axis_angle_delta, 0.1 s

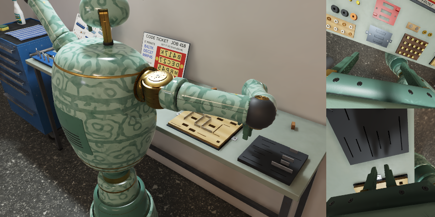R 383 -414 949, 0 1 -100, -100 -2 0, 20. L 336 460 1234, 0 0 -100, 15 -99 0, 110. Base. Camera -529 -812 1692, 61 58 -54, 67 -74 -3

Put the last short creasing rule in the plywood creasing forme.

right position: 0.8 -6.0 0.0; rotation: -0.98 -0.17 -0.09 0.4
left position: 0.0 0.0 0.0; rotation: 0.95 0.31 -0.01 0.1
base: 0.0 0.0 0.0
